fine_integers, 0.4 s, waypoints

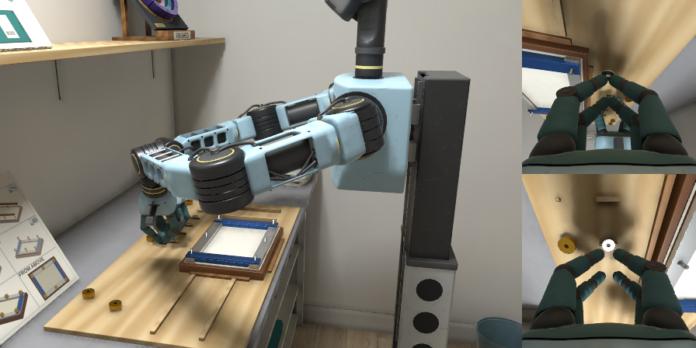R 552 0 875, 1 5 -100, -100 0 -1, 11, tips 19 -13 132, 19 13 131, -19 13 131, -19 -13 131. L 516 126 930, 8 -36 -93, 98 19 1, 1, tips 18 7 131, 19 -10 132, -19 -6 131, -19 5 132. Base. Camera 56 1143 1403, 20 -94 -29, -98 -21 0
55183,-33,87546,-22012,21902,428,1056,1856,-1344,13159,1857,1332,13130,-1857,1319,13100,-1857,-1291,13105,51555,12584,92957,17961,21742,-3302,76,1843,726,13129,1857,-970,13190,-1857,-598,13127,-1857,508,13153,0,0,0

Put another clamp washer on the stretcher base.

55182,-29,87545,-22010,21899,416,1074,1856,-1328,13183,1857,1345,13138,-1857,1352,13150,-1857,-1317,13154,45047,8855,92001,20039,20156,-3823,0,1852,-110,12743,1857,633,12477,-1857,734,12488,-1857,-962,12469,-1,-7,3
